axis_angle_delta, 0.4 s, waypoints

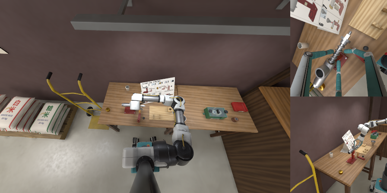R 476 62 166, 38 -1 -93, -92 8 -38, 42, tips 0 -26 200, 24 14 199, -24 14 199. Base. Camera 46 -7 1165, 48 -2 -88, -4 -100 0

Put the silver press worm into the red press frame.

position: -0.7 -2.9 2.2; rotation: 0.37 -0.01 -0.93 23.9; gripper: 1.4; thumb: 0.0 1.5 -0.3; index: -1.5 -0.9 -0.3; middle: 1.5 -0.9 -0.3
base: 0.0 0.0 0.0
